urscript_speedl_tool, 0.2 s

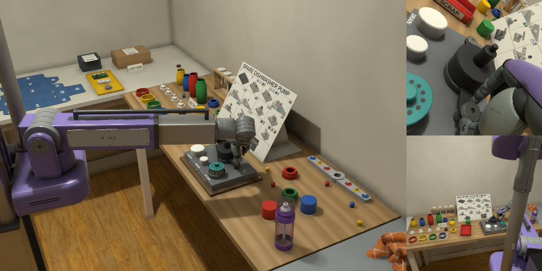R 81 941 1432, -1 100 1, -6 -1 100, 5, tips 16 30 121, 16 65 122, 6 35 84, -9 30 75, -18 31 67. Base. Camera 1856, -2 50 87, 100 5 0

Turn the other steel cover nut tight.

speedl(in_tool([-0.001, -0.003, 0.002, 0.00, 0.00, 0.22]), a=5)
rq_move(255)
set_thumb([0.000, 0.000, 0.000])
set_index([0.000, 0.000, 0.000])
set_middle([0.005, -0.008, -0.016])
set_ring([0.001, -0.003, -0.014])
set_little([0.003, 0.001, -0.015])
set_base([0.000, 0.000, 0.00])
